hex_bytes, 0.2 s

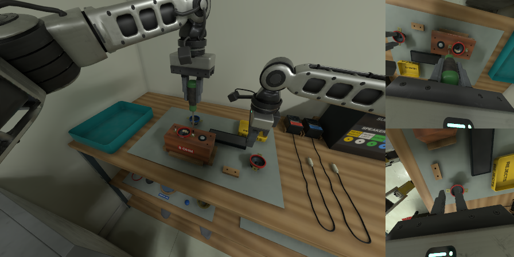R 189 301 299, 1 100 0, 36 -1 93, 22. L 0 185 372, 1 100 1, -92 0 40, 29. Base. Head 0 40. Camera 1295, 0 64 77, 100 0 0

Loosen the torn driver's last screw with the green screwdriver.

800800800800800800CBB81C80583D800800800FFF800800800800800
